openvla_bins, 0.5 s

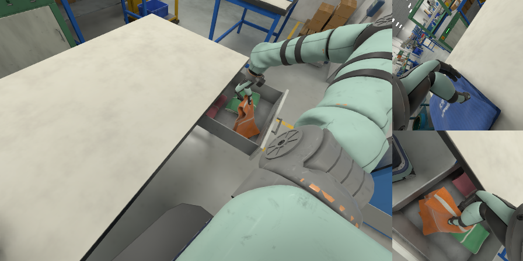R 214 -120 699, 40 70 59, -80 -5 60, 4, tips 12 26 106, 17 42 105, 4 42 105. L -446 125 217, -12 55 83, 67 66 -34, 40, tips 13 -13 104, 18 -65 105, 3 -66 105. Base. Head -43 49. Camera 1306, 12 -55 -83

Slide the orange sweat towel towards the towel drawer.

139 112 91 128 129 132 0 128 128 128 128 128 128 128 128 128 128 128 128 128 128 128 126 128 128 128 128 128 128 128 128 128 128 128 128 128 128
